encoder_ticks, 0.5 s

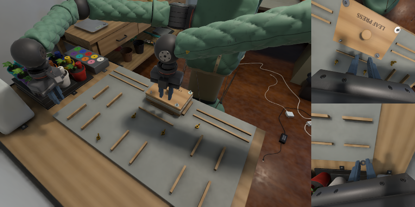R joints 107 63 -100 92 97 -94 113, 804 -501 106, 0 -1 -100, 99 11 0, 17. L joints 123 16 -112 110 117 -69 83, 621 -110 111, 0 0 -100, 0 100 0, 25. Torso joints 455. Camera 1068 40 598, -60 -26 -75, -40 92 0
3263,2761,908,3097,3152,976,3328,17,3453,2230,769,3304,3384,1258,2992,25,455

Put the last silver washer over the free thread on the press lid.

3289,2835,923,3274,3168,952,3103,16,3413,2124,760,3096,3414,1233,3017,28,454
